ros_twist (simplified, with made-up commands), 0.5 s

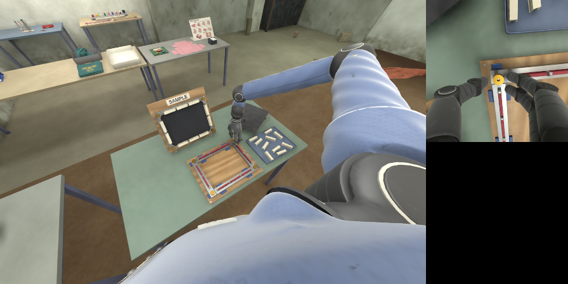R 661 -423 67, -3 1 -100, -100 2 3, 35, tips 0 -29 176, 15 28 177, -15 28 178. Base. Camera 126 -38 874, 56 -23 -80, -39 -92 0

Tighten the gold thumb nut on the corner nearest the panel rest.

twist: {linear: {x: -0.006, y: 0.007, z: 0.011}, angular: {x: 0.00, y: 0.00, z: -1.49}}
gripper: {position: 0.054}
thumb: {thumb_x: 0.000, thumb_y: -0.004, thumb_z: 0.000}
index: {index_x: 0.000, index_y: 0.004, index_z: 0.000}
middle: {middle_x: 0.000, middle_y: 0.004, middle_z: 0.000}
cmd_vel: {linear: {x: 0.000, y: 0.000}, angular: {z: 0.000}}
